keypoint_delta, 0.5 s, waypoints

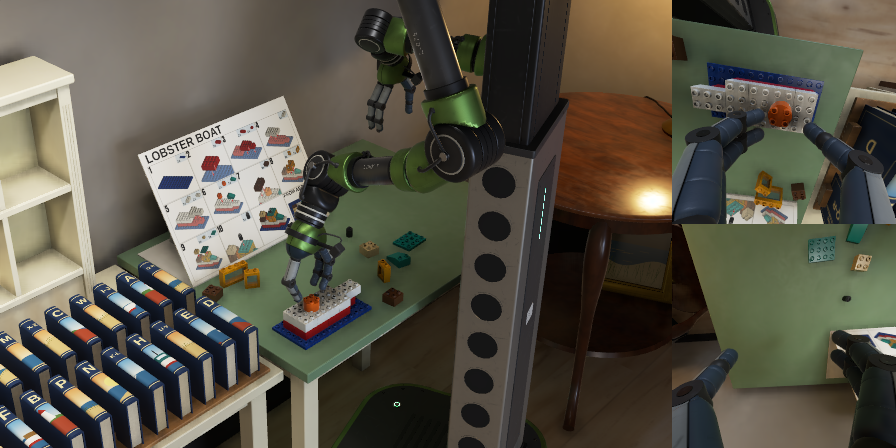R 137 991 2143, 0 100 0, -67 0 -75, 104, tips 0 -61 146, 12 60 147, -12 60 147. L -48 1131 1644, 3 100 1, -65 3 -76, 42, tips 0 30 146, 12 -29 147, -12 -29 147. Base. Camera 1967, 0 51 86, 100 -1 0

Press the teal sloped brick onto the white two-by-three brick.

R507585397470504453518495525t500523500i500478500m500478500 L442422477520497487468501504t500500500i500501500m500500500 B500500500
